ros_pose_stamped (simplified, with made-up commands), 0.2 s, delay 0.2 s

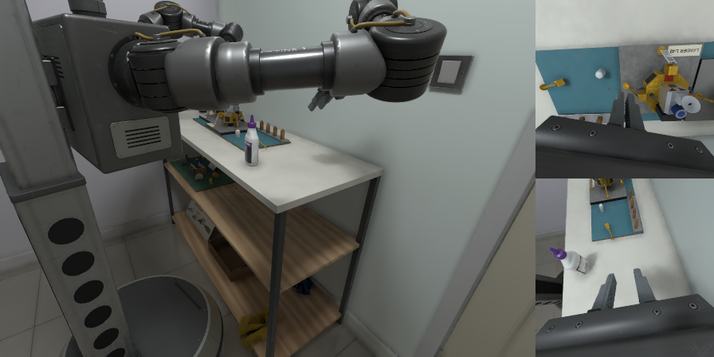R 542 -285 1021, 19 63 -76, 97 -21 6, 31. L 605 163 941, 0 0 -100, 51 86 0, 5. Camera -169 -702 1146, 69 59 -43, 66 -75 4
right_pose: {position: {x: 0.5420, y: -0.2853, z: 1.0207}, orientation: {x: -0.723, y: -0.596, z: -0.290, w: 0.195}}
right_gripper: {position: 0.0315}
left_pose: {position: {x: 0.6049, y: 0.1627, z: 0.9405}, orientation: {x: 0.265, y: 0.964, z: 0.002, w: 0.001}}
left_gripper: {position: 0.0048}

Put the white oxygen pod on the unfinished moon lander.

right_pose: {position: {x: 0.5423, y: -0.2855, z: 1.0202}, orientation: {x: -0.723, y: -0.596, z: -0.290, w: 0.195}}
left_pose: {position: {x: 0.5753, y: 0.1133, z: 0.8917}, orientation: {x: 0.476, y: 0.880, z: 0.003, w: -0.001}}
left_gripper: {position: 0.0358}
